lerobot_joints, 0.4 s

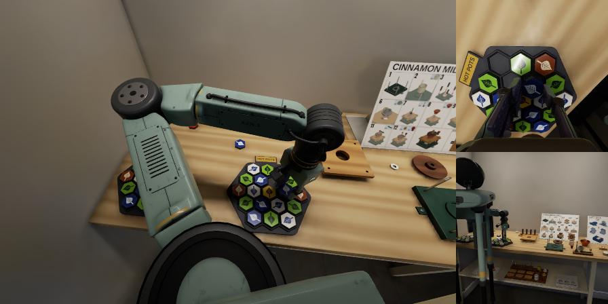R joints -24 99 80 139 -103 -90 -42, 439 -229 60, 1 0 -100, -96 -28 -1, 39. Torso joints 618. Base. Head -10 52. Camera 230 -13 540, 61 -11 -79, -17 -98 0
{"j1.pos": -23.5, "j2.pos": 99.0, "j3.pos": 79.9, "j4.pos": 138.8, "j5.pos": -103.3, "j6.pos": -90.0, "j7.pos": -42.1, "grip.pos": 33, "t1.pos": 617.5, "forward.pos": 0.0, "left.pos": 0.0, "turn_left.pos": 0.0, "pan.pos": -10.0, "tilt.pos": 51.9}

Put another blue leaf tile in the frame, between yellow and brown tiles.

{"j1.pos": -23.4, "j2.pos": 98.4, "j3.pos": 81.2, "j4.pos": 139.1, "j5.pos": -102.1, "j6.pos": -89.5, "j7.pos": -42.1, "grip.pos": 25, "t1.pos": 617.5, "forward.pos": 0.0, "left.pos": 0.0, "turn_left.pos": 0.0, "pan.pos": -10.0, "tilt.pos": 51.9}
